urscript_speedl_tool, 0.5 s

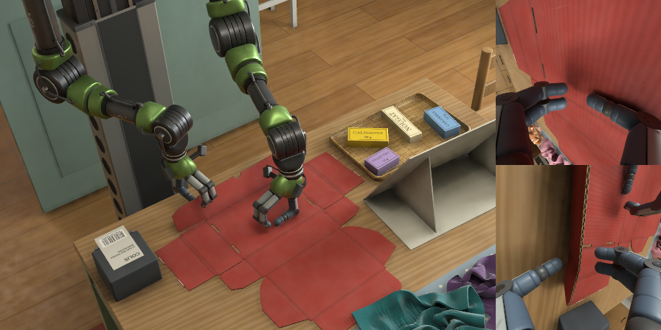R -199 1244 1202, 40 84 -36, 63 -54 -56, 43, tips 0 -31 130, 12 29 131, -12 30 131. L -33 1280 1151, -43 79 -44, 67 61 43, 25, tips 0 19 127, 12 -22 130, -12 -22 130. Base. Camera 1293, -5 68 73, 100 7 0

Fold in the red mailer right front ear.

speedl(in_tool([-0.064, -0.015, -0.014, -0.27, 0.16, -0.22]), a=5) # right
rq_move(137) # right
set_thumb([0.000, -0.014, 0.013]) # right
set_index([0.000, 0.015, 0.015]) # right
set_middle([0.000, 0.015, 0.015]) # right
speedl(in_tool([0.001, 0.001, -0.001, 0.00, 0.00, 0.00]), a=5) # left
rq_move(185) # left
set_thumb([0.000, 0.011, 0.007]) # left
set_index([0.000, 0.000, 0.000]) # left
set_middle([0.000, 0.000, 0.000]) # left
set_base([0.000, 0.000, 0.000])
